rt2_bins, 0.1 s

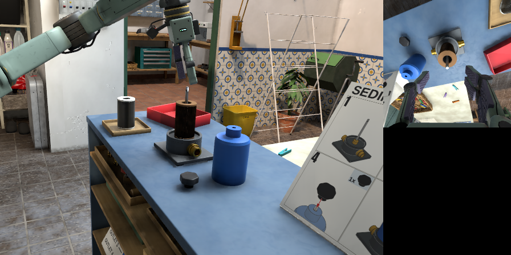R 693 -293 224, 21 -14 -97, 53 85 0, 78. Base. Camera 77 -919 371, 68 66 -32, 71 -70 7

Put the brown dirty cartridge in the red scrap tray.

0 128 128 118 128 128 128 90 128 128 128
